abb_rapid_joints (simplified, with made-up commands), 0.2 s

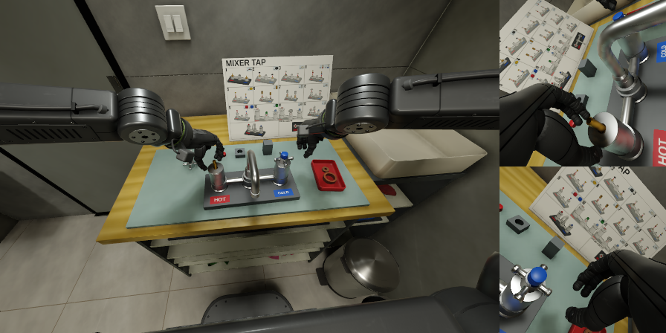R joints 138 56 -125 134 76 -67 79, 447 -188 143, 0 0 -100, 100 -1 0, 20, tips 13 23 105, 20 56 105, 5 56 105, -8 34 55, -18 33 50. L joints 125 44 -117 125 84 -45 44, 448 64 122, 0 0 -100, -74 68 0, 35, tips 13 -16 104, 20 -63 105, 5 -64 105, -8 -34 54, -18 -33 49. Torso joints 627. Base. Head -6 48. Camera 131 -9 445, 67 -7 -74, -10 -99 0
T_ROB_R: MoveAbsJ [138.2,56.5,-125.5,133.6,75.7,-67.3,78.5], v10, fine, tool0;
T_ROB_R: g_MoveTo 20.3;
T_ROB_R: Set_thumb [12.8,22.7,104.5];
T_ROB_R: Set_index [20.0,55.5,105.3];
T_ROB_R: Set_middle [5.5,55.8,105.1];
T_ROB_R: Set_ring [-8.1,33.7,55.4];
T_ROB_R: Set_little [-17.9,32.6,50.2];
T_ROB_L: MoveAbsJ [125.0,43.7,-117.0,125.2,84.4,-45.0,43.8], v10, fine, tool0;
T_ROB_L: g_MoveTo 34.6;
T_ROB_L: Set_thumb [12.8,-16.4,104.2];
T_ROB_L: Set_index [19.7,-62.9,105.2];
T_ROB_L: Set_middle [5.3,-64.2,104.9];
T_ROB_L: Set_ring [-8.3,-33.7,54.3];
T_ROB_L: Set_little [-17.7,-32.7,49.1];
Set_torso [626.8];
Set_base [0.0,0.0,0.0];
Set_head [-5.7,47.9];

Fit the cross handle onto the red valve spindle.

T_ROB_R: Set_thumb [13.3,22.8,104.8];
T_ROB_R: Set_index [19.9,56.0,105.1];
T_ROB_R: Set_middle [5.5,55.6,105.1];
T_ROB_R: Set_ring [-8.1,33.8,55.5];
T_ROB_R: Set_little [-17.7,32.7,50.0];
T_ROB_L: MoveAbsJ [120.8,47.4,-118.7,118.4,87.8,-42.5,30.3], v200, fine, tool0;
T_ROB_L: g_MoveTo 30.5;
T_ROB_L: Set_thumb [12.8,-19.4,104.2];
T_ROB_L: Set_index [19.7,-60.9,105.2];
T_ROB_L: Set_middle [5.3,-61.2,104.9];
T_ROB_L: Set_ring [-8.2,-33.7,55.2];
T_ROB_L: Set_little [-17.8,-32.8,50.0];
